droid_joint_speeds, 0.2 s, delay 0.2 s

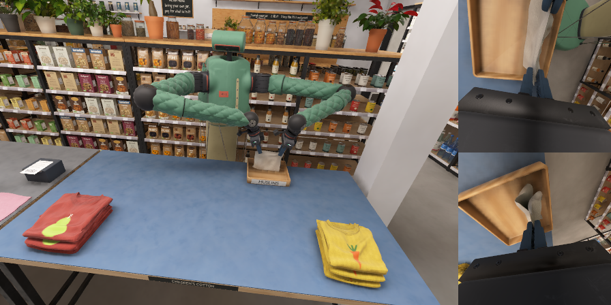R joints 95 28 -104 120 -90 55 19, 580 107 130, -6 38 -92, -94 28 18, 3. L joints 93 56 -102 120 103 -79 -45, 612 217 129, -24 -16 -96, -94 28 19, 9. Torso joints 655. Base. Camera 1597 -281 711, -85 18 -49, 18 98 5

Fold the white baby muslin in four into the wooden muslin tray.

[-0.10, 0.01, 0.01, -0.16, 0.14, 0.00, -0.22, 0.96, -0.08, -0.12, -0.01, -0.19, 0.03, -0.04, -0.06, 0.95, 0.000, 0.000, 0.000, 0.00]
